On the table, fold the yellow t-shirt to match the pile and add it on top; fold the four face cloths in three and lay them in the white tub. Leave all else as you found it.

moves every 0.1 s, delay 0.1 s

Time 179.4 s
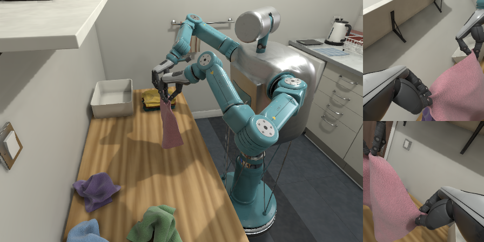C534 R474618497492596472409481463000t515537625i521548625m504547625e515565591 L485604444471595508594530485000t515467623i521454624m504457623e551597377

R501485498509504508500 L503510495498487498500
R502485498509504508500 L503509495498488498500e494496505
R501488499507503506500 L502507497499490498500e495496504
R501492499505502504500 L502506498499493498500
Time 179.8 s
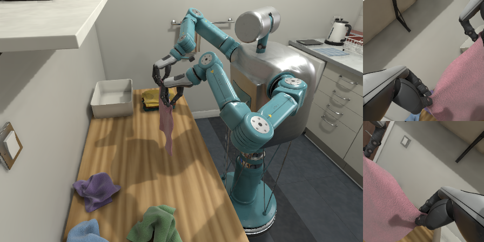C534 R474612497480597486409476466000t515537625i521548625m504547625e516557584 L486608442473596500596527502000t515467623i521454624m504457623e549596379

R500496500 L501503499
hold
L500500500500500500500
hold
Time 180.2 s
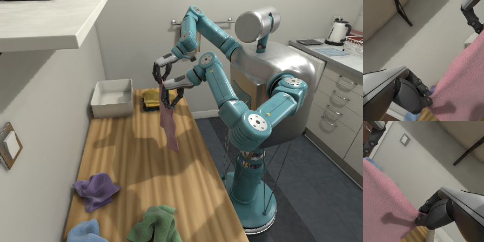C534 R474610497476597491409474466000t515537625i521548625m504547625e516554582 L487609441475597498596525508000t515467623i521454624m504457623e548596380

hold
hold
hold
hold
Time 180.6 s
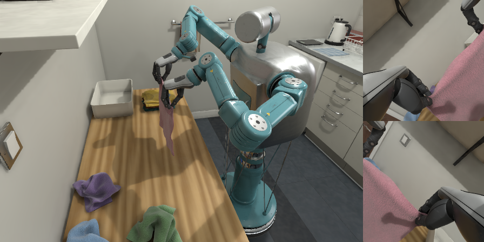C534 R474610497476597491410474466000t515537625i521548625m504547625e516554582 L487609441475597498596526508000t515467623i521454624m504457623e548596380

hold
hold
hold
hold
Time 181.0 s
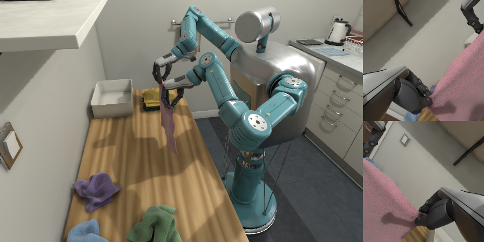C534 R474610497476597491410474466000t515537625i521548625m504547625e516554582 L487610441475597498596526508000t515467623i521454624m504457623e548596380

hold
hold
hold
hold
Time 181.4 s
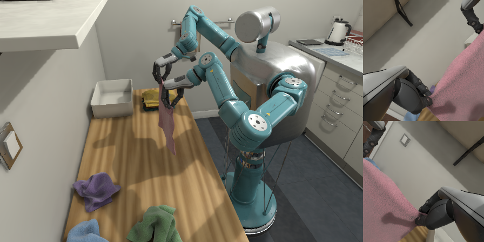C534 R474610497476597491410474466000t515537625i521548625m504547625e516554582 L487610441475597498596526508000t515467623i521454624m504457623e548596380

hold
hold
hold
hold
